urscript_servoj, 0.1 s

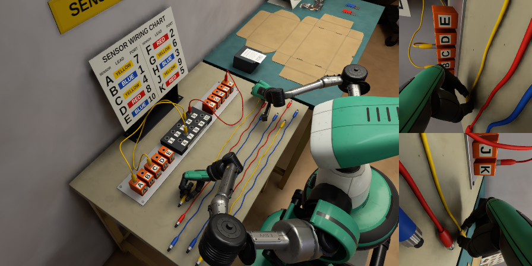R joints 119 77 -108 130 -149 92 -141, 511 -389 863, 1 -73 -68, 100 0 1, 0, tips 14 35 124, 17 58 126, 6 44 66, -10 41 58, -21 40 53. L joints 138 44 -128 128 51 -98 66, 508 261 863, 0 73 -68, -100 -1 -1, 0, tips 15 -37 124, 15 -60 126, 7 -44 67, -9 -40 58, -21 -40 53. Torso joints 130. Base. Camera 224 624 1805, 34 -53 -78, -83 -55 2
servoj([2.0683, 1.3412, -1.8820, 2.2670, -2.5964, 1.6050, -2.4647]) # right
rq_move(254) # right
set_thumb([0.014, 0.035, 0.124]) # right
set_index([0.017, 0.058, 0.126]) # right
set_middle([0.006, 0.044, 0.066]) # right
set_ring([-0.010, 0.041, 0.058]) # right
set_little([-0.021, 0.040, 0.053]) # right
servoj([2.4162, 0.7747, -2.2339, 2.2310, 0.8949, -1.7072, 1.1457]) # left
rq_move(255) # left
set_thumb([0.015, -0.037, 0.124]) # left
set_index([0.015, -0.060, 0.126]) # left
set_middle([0.007, -0.044, 0.067]) # left
set_ring([-0.009, -0.040, 0.058]) # left
set_little([-0.021, -0.040, 0.053]) # left
set_torso([0.130])
set_base([0.000, 0.000, 0.0000])

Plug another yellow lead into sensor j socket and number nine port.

servoj([2.0671, 1.3429, -1.8833, 2.2638, -2.5918, 1.6019, -2.4674]) # right
rq_move(255) # right
set_thumb([0.019, 0.055, 0.116]) # right
set_index([0.020, 0.036, 0.116]) # right
set_middle([0.006, 0.044, 0.063]) # right
set_ring([-0.010, 0.041, 0.057]) # right
set_little([-0.021, 0.041, 0.052]) # right
servoj([2.4151, 0.7762, -2.2355, 2.2296, 0.8978, -1.7043, 1.1432]) # left
rq_move(254) # left
set_thumb([0.018, -0.058, 0.116]) # left
set_index([0.020, -0.037, 0.116]) # left
set_middle([0.007, -0.044, 0.064]) # left
set_ring([-0.010, -0.041, 0.057]) # left
set_little([-0.021, -0.040, 0.052]) # left
set_base([0.000, 0.000, -0.0003])
